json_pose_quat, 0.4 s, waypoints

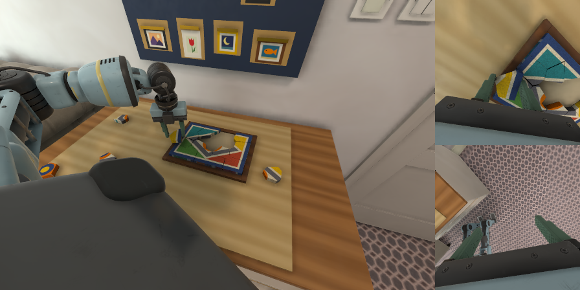R 376 -446 333, 0 0 -100, 0 -100 0, 110. L 430 489 65, 1 0 -100, 75 -66 1, 48. Base. Head 43 46. Camera 196 55 477, 51 48 -71, 68 -73 0
{"right": {"position": [0.376, -0.446, 0.333], "rotation": [0.000, 1.000, 0.000, 0.001], "gripper": 0.110}, "left": {"position": [0.430, 0.489, 0.065], "rotation": [0.002, 0.912, 0.410, 0.004], "gripper": 0.048}, "base": [0.000, 0.000, 0.000], "head": [0.749, 0.796]}

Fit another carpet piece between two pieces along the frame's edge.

{"left": {"position": [0.523, 0.415, 0.064], "rotation": [0.005, 0.713, 0.701, 0.003], "gripper": 0.046}}
